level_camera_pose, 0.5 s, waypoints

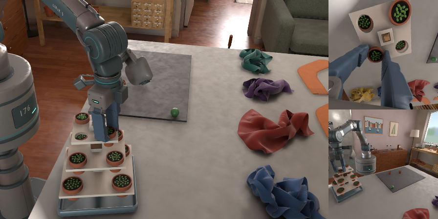R -107 593 760, 2 100 7, 40 -7 92, 38. Base. Camera 1679, 3 57 82, 100 -5 0
R473648440502600507540493592038 B500500500

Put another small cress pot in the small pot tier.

R473648440502600507539493592050
